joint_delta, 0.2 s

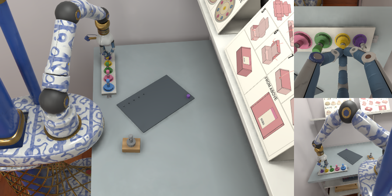R joints -72 43 -6 88 5 50 5, 254 487 86, 1 0 -100, 50 86 0, 2, tips 0 -8 147, 8 5 147, -9 5 147. Torso joints 554. Base. Camera 337 -819 1220, 7 65 -76, 99 -10 0

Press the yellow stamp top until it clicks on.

R501494501502499506499498t500506498i492495496m508496496 B500500500
